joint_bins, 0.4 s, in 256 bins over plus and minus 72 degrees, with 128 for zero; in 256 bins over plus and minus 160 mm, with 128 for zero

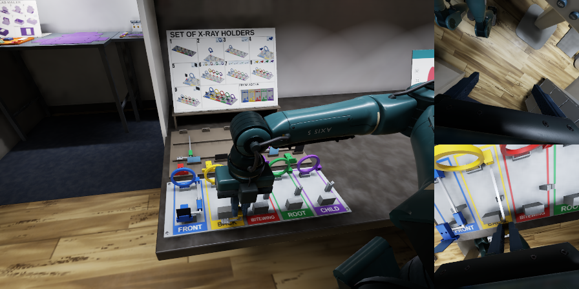R joints 93 64 -100 131 -94 82 87, 336 -229 55, 0 2 -100, -35 -94 -2, 11. L joints 24 112 -4 125 120 -96 31, 285 379 242, 0 0 -100, 0 100 0, 110. Torso joints 276. Base. Head -29 37. Camera 105 -42 463, 70 -39 -60, -48 -87 0

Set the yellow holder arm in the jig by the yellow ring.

127 127 128 125 127 127 126 0 128 128 128 128 128 128 128 255 128 128 128 128 128 128
